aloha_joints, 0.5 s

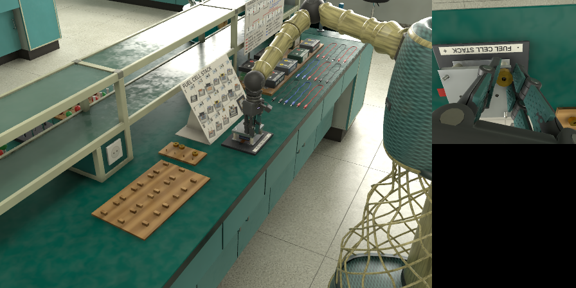R joints 99 51 61 112 87 67 104, 672 -239 923, 0 0 -100, 69 72 0, 21. Torso joints 758. Base. Camera 674 1484 1934, 8 -84 -53, -100 -9 0
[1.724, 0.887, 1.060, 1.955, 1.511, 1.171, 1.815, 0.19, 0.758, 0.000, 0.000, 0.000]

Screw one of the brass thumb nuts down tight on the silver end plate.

[1.705, 0.893, 1.084, 1.954, 1.503, 1.186, 2.709, 0.15, 0.760, 0.000, 0.000, 0.000]
